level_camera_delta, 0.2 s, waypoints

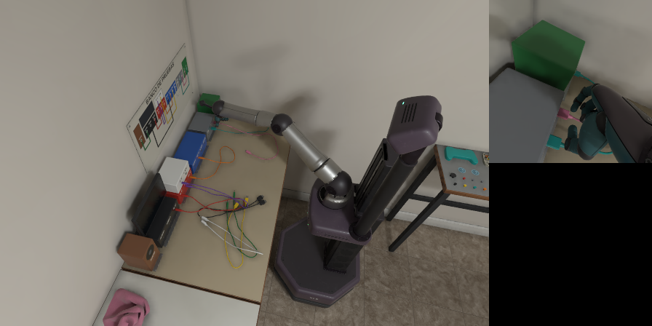R -157 1170 1243, -25 97 0, 30 8 95, 11, tips 10 30 105, 18 68 109, 7 45 63, -10 43 56, -22 42 51. Base. Camera 1220, 0 78 63, 100 0 0

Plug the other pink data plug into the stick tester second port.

R543490458503508503500t506499501i500498499m500499506r501497505l501497504 B500500500
